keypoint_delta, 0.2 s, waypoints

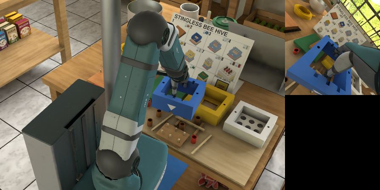R 176 883 1040, 1 100 2, 44 -2 90, 86, tips 14 0 126, 21 103 125, 4 99 128. Base. Camera 1053, 2 66 75, 100 -4 0

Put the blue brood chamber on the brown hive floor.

R500498499497501492505500510t505456477i500502499m496539484 B495500500
